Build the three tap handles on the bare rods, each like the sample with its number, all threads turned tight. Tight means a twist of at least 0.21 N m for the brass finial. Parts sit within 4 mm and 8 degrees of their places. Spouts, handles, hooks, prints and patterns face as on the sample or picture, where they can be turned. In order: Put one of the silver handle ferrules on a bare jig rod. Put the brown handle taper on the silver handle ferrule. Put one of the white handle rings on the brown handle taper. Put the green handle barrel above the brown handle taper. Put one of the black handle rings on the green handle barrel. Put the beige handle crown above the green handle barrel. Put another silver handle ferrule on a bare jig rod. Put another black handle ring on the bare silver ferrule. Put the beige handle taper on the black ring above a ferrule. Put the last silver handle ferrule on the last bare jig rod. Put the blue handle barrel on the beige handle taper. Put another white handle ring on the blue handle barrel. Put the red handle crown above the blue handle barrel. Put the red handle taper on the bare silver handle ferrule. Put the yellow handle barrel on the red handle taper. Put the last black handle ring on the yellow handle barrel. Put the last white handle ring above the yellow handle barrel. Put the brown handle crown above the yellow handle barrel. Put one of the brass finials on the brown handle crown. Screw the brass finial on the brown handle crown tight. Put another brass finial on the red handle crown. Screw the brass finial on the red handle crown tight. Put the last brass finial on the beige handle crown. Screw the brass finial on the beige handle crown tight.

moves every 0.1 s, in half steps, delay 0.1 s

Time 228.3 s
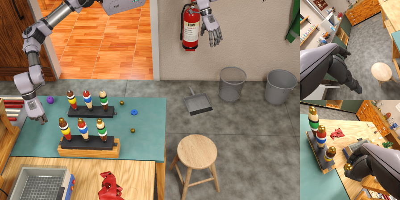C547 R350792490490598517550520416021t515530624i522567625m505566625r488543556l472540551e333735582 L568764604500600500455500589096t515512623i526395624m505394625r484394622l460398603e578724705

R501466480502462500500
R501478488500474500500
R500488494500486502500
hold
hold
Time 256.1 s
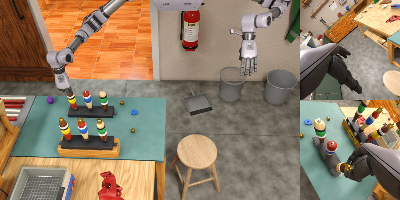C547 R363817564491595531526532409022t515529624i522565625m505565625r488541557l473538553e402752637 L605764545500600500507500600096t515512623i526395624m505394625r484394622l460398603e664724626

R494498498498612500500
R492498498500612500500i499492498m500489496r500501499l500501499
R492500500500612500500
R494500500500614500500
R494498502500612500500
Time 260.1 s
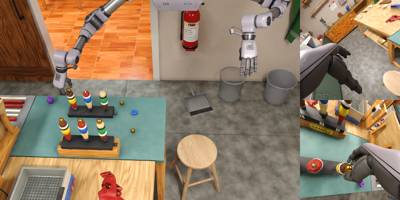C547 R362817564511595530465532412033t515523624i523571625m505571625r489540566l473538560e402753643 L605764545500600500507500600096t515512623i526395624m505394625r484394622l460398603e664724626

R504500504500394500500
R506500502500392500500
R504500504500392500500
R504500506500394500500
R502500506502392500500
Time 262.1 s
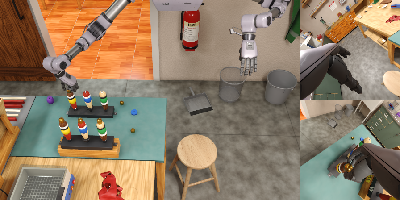C547 R362817565469595495594531516027t515526624i522569625m505568625r489540566l473538560e409752617 L605764545500600500507500600096t515512623i526395624m505394625r484394622l460398603e664724626

Rt500504500i500497500m500501500
R500500500500506500500t500499500i500501500m500499500
R500500500500514500500t501507498i500497499m500494498r500500499l500500499
R500500498500532500500t501515495i499493498m500491497r500500497l500500497
R500500496500552500500t502518495i499492498m500491497
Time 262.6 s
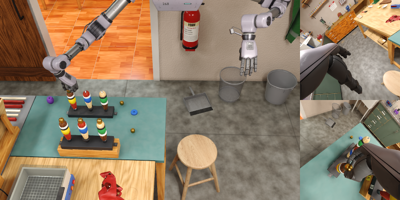C547 R362817565469595498595531508023t515528624i522567625m505567625r489540565l473538559e409752617 L605764545500600500507500600096t515512623i526395624m505394625r484394622l460398603e664724626

R500500494498578500500t502513497i500495499m500493498r500500497
R500500494498600502500i500494499m500492498r500500497l500500498
R500500494500610500500t501514496m500492497l500500498
R498500492500612500500t501516495i499492498m500491497r500500497l500500498
R496500492498614500500t502519494m500490496r500501497l500500498
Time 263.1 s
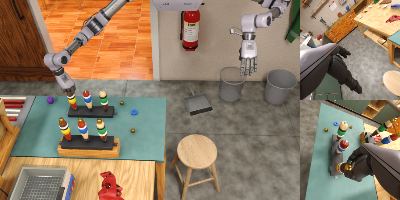C547 R363817565477595522569532435022t515529624i522566625m505566625r489540561l473538555e404752628 L605764545500600500507500600096t515512623i526395624m505394625r484394622l460398603e664724626

R496500494498610500500t502520493i499492497l500501498
R494498496498612500500i499492498r500501497l500501498
R494498496498614500500r500501498l500501498
R492500496500612500500
R492500498500612500500
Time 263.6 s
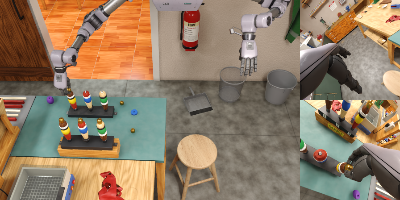C547 R362818564508595531477531408021t515529624i522565625m505566625r488542557l473539552e402752642 L605764545500600500507500600096t515512623i526395624m505394625r484394622l460398603e664724626

R492498500500612500500r500501499l500501499
R494498500500612500500
R494498502500614502500
R494498502500612500500
R494498504502612500500
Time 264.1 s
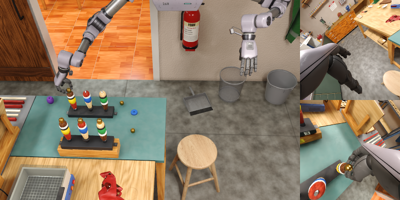C547 R362818564530595508409531474021t514529624i522565625m505566625r488543556l472540551e406757642 L605764545500600500507500600096t515512623i526395624m505394625r484394622l460398603e664724626

R496498504502612500500
R498498504502612500500t505521493i500494498
R500498506502614500500
R500500506500612500500
R502500504500614498500
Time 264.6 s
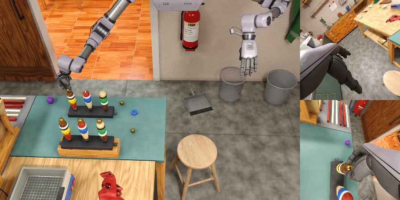C547 R362818565522595478431531566021t513529624i522565625m505566625r488543556l472540551e412762630 L605764545500600500507500600096t515512623i526395624m505394625r484394622l460398603e664724626

R502498504502614498500
R504498502502610498500
R504498502500590498500
R502498500500566498500t506520494m500489496
R500498500502534498500
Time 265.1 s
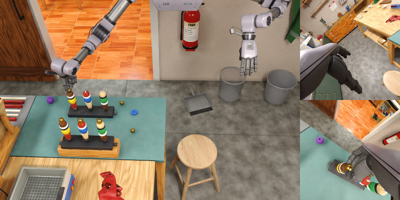C547 R362818565495595468512532594021t514530624i522565625m505567625r488543556l472540551e414758619 L605764545500600500507500600096t515512623i526395624m505394625r484394622l460398603e664724626

R500498500502512500500
R498498500500502500500
hold
Rt504514496i499494499m500491497
R498500500500496498500t501505499i500498500m500497499
R498500500500492498500t500499500i500501500m500501500
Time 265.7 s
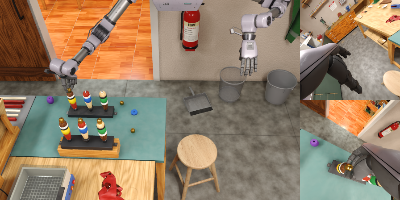C547 R362818565492595469522532592021t515530624i522566625m505567625r488543556l472540551e414757617 L605764545500600500507500600096t515512623i526395624m505394625r484394622l460398603e664724626

R498500500500482500500
R496500500500468500500t500499500m500501500
R496500500500448498500i500501500m500501500
R496500498500428500500t500497500i500503500m500503500
R496500498500412500500t500496500m500503500
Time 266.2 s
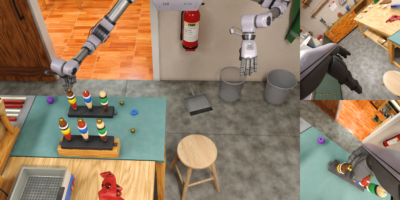C547 R361818565500595468498532595025t515528624i522567625m505569626r488543556l472540551e414759619 L605764545500600500507500600096t515512623i526395624m505394625r484394622l460398603e664724626

R498500498502398500500t500497500i500501500m500503500
R496500496500396500500t500497500m500500499r500499504l500499503
R498500494500392500500i500500501m500499500r500499505l500499504
R498500494500392500500i500501500m500499500r500499505l500499504
R500500492500396500500i500501500r500499505l500499505
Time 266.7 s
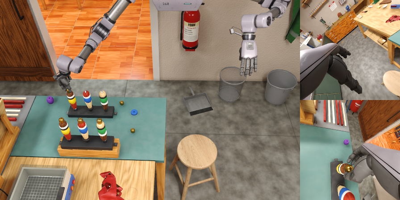C547 R361818564525595482422531555032t514524624i523570625m505571625r488542559l473539554e412762630 L605764545500600500507500600096t515512623i526395624m505394625r484394622l460398603e664724626

R502500494500394500500r500499505
R504500494500392500500r500499504l500499503
R504500494500392498500r500499503
R504500494498394498500
R504500496498394500500l500500501
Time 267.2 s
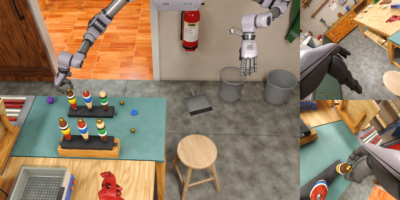C547 R362818564529595512412531465033t514523624i523570625m505571625r489540565l473538559e407758641 L605764545500600500507500600096t515512623i526395624m505394625r484394622l460398603e664724626

R506500498500396500500
R506500498500392498500
R504498500500394498500
R506500502500394500500
R506500502500392500500
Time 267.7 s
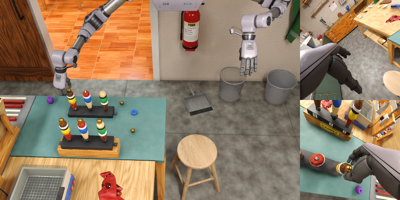C547 R362818564506595531482532407033t514523624i523570625m505571625r489540566l473538560e402753642 L605764545500600500507500600096t515512623i526395624m505394625r484394622l460398603e664724626

R506500504500392500500
R504498504500394500500
R504500506500392500500
R502500506500390500500
R500500508502394500500
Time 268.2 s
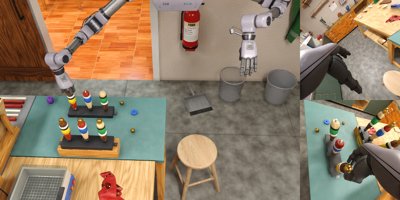C547 R363817564476595521570531436033t514523624i523571625m505571625r489540566l473538560e404752630 L605764545500600500507500600096t515512623i526395624m505394625r484394622l460398603e664724626

R500500506502398500500
R500500504502416500500
R500500504502438502500
R498500502502466502500
hold
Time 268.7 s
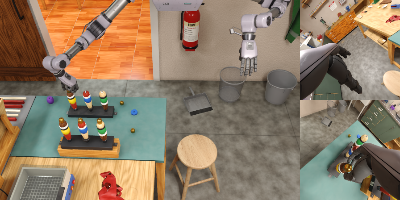C547 R363817565469595497595531508033t514523624i523571625m505571625r489540566l473538560e408752618 L605764545500600500507500600096t515512623i526395624m505394625r484394622l460398603e664724626

hold
hold
R500500502500498500500t501501500i500499500m500498500
R500500502500496500500t501505500i500496500m500495500
Rm500495500
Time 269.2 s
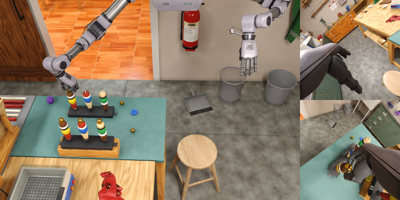C547 R362818565469595496594532514032t515523624i523570625m505571625r489540566l473538560e409752617 L605764545500600500507500600096t515512623i526395624m505394625r484394622l460398603e664724626

Rt500504500i500496500m500495500
Rt500504500i500496500m500499499
Rt500499500i500496500
R498500498500504500500t500506498i500497499m500495498r500500499l500500499
R500500498500514500500t501514496i500494498m500491497r500500497l500500497
R500500498500532500500t501516496i500493498
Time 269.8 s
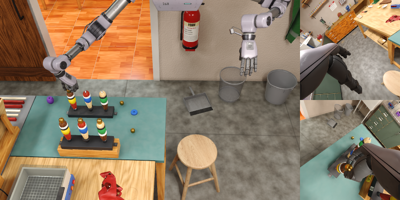C547 R363818565469595496594531514024t515527624i522566626m505567625r489540566l473538560e409752617 L605764545500600500507500600096t515512623i526395624m505394625r484394622l460398603e664724626

R500500496498552500500t501513497r500500497
R500500494498578502500r500500497l500500498
R498500494500600502500t502514496l500500498
R498500492500612500500t502516495i499492498m500491497r500500497l500500498
R496500494498612500500t502518494m500490496r500500497l500500498
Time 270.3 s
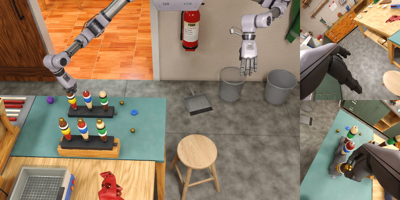C547 R363818565471595514585532459022t515529624i522565625m505566625r489540561l473538556e405752625 L605764545500600500507500600096t515512623i526395624m505394625r484394622l460398603e664724626

R494500494498610500500t502519494i499491497m500489496l500501498
R494500494498610500500r500501497l500501498
R494500496498612500500l500501498
R492500498500614500500
R492500498500612500500r500501499l500501498
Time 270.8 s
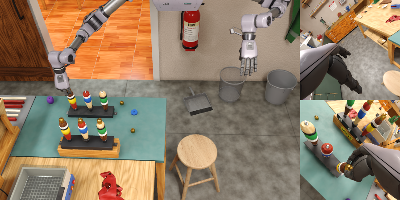C547 R363818564498595531507532405021t515529624i522565625m505566625r488541557l473539553e402752640 L605764545500600500507500600096t515512623i526395624m505394625r484394622l460398603e664724626

R492500498500610502500
R494500500500612502500
R494500502500614500500m500490497r500502499l500501500
R494500504500614500500
R494500504500612500500
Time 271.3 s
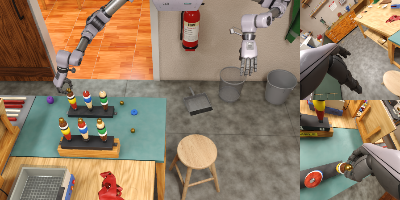C547 R362818564526595518421531447021t515529624i522565625m505565625r488542556l472540551e405756643 L605764545500600500507500600096t515512623i526395624m505394625r484394622l460398603e664724626

R496500504500614500500
R498500506500614500500
R498500506502614500500
R500500506502612498500
R502500504500614498500
